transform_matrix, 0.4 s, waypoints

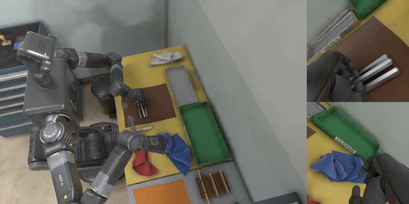R 441 -320 130, -1 0 -100, 100 0 -1, 9, tips 17 30 107, 18 64 108, 7 43 74, -10 40 66, -21 39 59. L 417 -4 10, 0 0 -100, -100 0 0, 2, tips 18 -34 107, 19 -57 108, 6 -45 63, -11 -43 56, -22 -42 50. Base. Camera 407 -621 1037, 7 51 -86, 97 -23 -6
right matrix: -0.003 1.000 -0.006 0.441 1.000 0.003 0.002 -0.320 0.002 -0.006 -1.000 0.130; gripper: 0.009; thumb: 0.017 0.030 0.107; index: 0.018 0.064 0.108; middle: 0.007 0.043 0.074; ring: -0.010 0.040 0.066; little: -0.021 0.039 0.059
left matrix: 0.000 -1.000 -0.001 0.417 -1.000 0.000 0.000 -0.004 0.000 0.001 -1.000 0.010; gripper: 0.002; thumb: 0.018 -0.034 0.107; index: 0.019 -0.057 0.108; middle: 0.006 -0.045 0.063; ring: -0.011 -0.043 0.056; little: -0.022 -0.042 0.050
base: 0.000 0.000 0.000

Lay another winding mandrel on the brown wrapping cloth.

right matrix: -0.003 1.000 -0.006 0.441 1.000 0.003 0.001 -0.320 0.001 -0.006 -1.000 0.130; middle: 0.007 0.043 0.073; ring: -0.010 0.040 0.065
left matrix: 0.000 -1.000 -0.001 0.417 -1.000 0.000 0.000 -0.004 0.000 0.001 -1.000 0.011; gripper: 0.008; thumb: 0.018 -0.029 0.108; index: 0.018 -0.060 0.108
